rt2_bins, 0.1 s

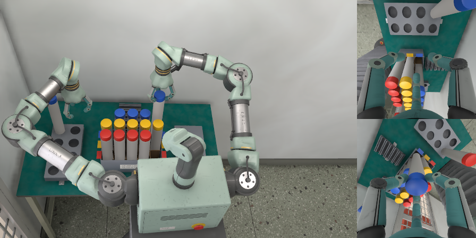R 484 23 1166, 0 0 -100, -99 -12 0, 41, tips 0 -28 146, 25 14 146, -26 15 146. L 486 370 1082, -1 -1 -100, 89 46 -1, 57, tips 0 36 147, 31 -18 147, -32 -18 147. Base. Camera -426 190 2264, 57 -17 -80, -12 -99 12

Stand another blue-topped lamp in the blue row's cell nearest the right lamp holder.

0 128 128 128 128 128 128 208 128 128 128 128 128 128 128 128 128 142 145 128 128 127 104 153 128 128 128 128 128 128 128 128 128 128 128 128
